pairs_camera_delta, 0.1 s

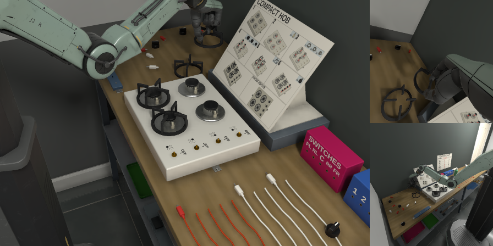R 68 -312 1290, 5 71 70, 56 -60 57, 18, tips 20 31 148, 21 81 149, 8 54 76, -13 51 67. Base. Camera 1559, 1 -77 -64

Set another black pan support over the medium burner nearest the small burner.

position x=-8 y=-13 z=-49 rotation rx=-0.2 ry=-0.3 rz=+0.1 grip=-15 thumb thumb_x=+2 thumb_y=+22 thumb_z=-6 index index_x=+3 index_y=-23 index_z=-7 middle middle_x=+0 middle_y=-1 middle_z=+1 ring ring_x=+0 ring_y=+0 ring_z=+0 | base forward=+0 left=+0 turn_left=+0.0
